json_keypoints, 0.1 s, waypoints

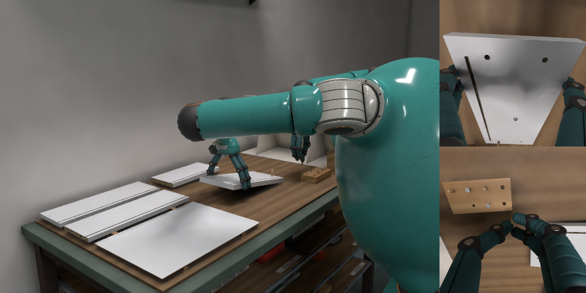R 428 -166 101, -1 3 -100, -10 99 3, 0, tips 0 -8 145, 12 8 147, -12 4 146. L 503 127 68, 0 1 -100, 99 12 0, 126, tips 0 78 144, 12 -77 145, -12 -76 145. Base. Camera -387 979 480, 71 -66 -24, -68 -73 -3
{"right": {"points": [429.5, -169.3, 220.5, 429.0, -175.6, 100.3, 427.0, -155.7, 100.9], "thumb": [0.0, -8.0, 145.3], "index": [11.5, 7.6, 146.9], "middle": [-11.5, 4.0, 146.2]}, "left": {"points": [503.8, 126.6, 188.1, 576.0, 136.0, 68.0, 430.9, 119.0, 68.3], "thumb": [0.0, 78.1, 143.8], "index": [11.5, -77.3, 144.8], "middle": [-11.5, -76.2, 145.0]}, "base": [0.0, 0.0, 0.000]}

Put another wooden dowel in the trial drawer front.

{"right": {"points": [456.2, -152.2, 219.7, 456.2, -162.1, 99.7, 454.2, -142.2, 99.7], "thumb": [0.0, -6.3, 144.8], "index": [11.5, 3.8, 145.0], "middle": [-11.5, 3.8, 146.2]}, "left": {"points": [504.3, 127.5, 187.9, 574.8, 136.0, 67.7, 433.0, 119.5, 68.1], "thumb": [0.0, 63.4, 148.3], "index": [11.5, -67.8, 148.4], "middle": [-11.5, -65.3, 148.7]}, "base": [0.2, 0.8, 0.000]}
